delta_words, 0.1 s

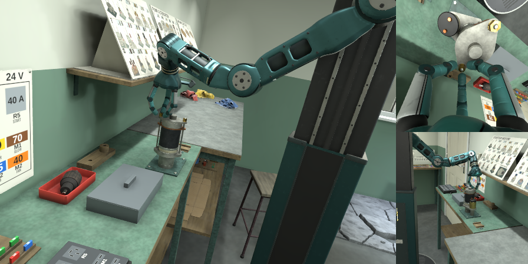R -90 248 931, -7 100 2, -15 0 -99, 23, tips 0 -20 152, 17 10 152, -17 10 152. Base. Camera 462, 6 31 95, 98 -18 0

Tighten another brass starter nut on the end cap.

R right 0 close 7t500504500i496498500m504498500 B500500500
